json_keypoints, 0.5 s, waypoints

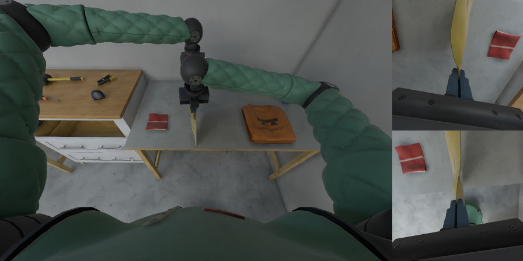R 567 12 1137, 19 3 -98, 10 -100 -2, 2. L 788 15 1162, 10 -1 -99, 6 100 -1, 2. Base. Head 0 53. Camera 141 0 1552, 60 0 -80, 0 -100 0
{"right": {"points": [543.2, 7.9, 1254.4, 565.5, 23.0, 1137.0, 567.6, 1.2, 1136.6]}, "left": {"points": [775.5, 16.2, 1281.8, 788.2, 25.6, 1162.4, 786.8, 3.7, 1162.5]}, "base": [0.0, 0.0, 0.000], "head": [0.000, 0.919]}

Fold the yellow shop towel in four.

{"right": {"points": [547.2, 14.5, 1272.6, 557.7, 24.4, 1153.1, 557.6, 4.4, 1153.1]}, "left": {"points": [780.3, 10.7, 1271.7, 786.7, 21.0, 1151.9, 786.5, 1.0, 1151.8]}, "base": [0.0, 0.0, 0.001], "head": [-0.001, 0.919]}
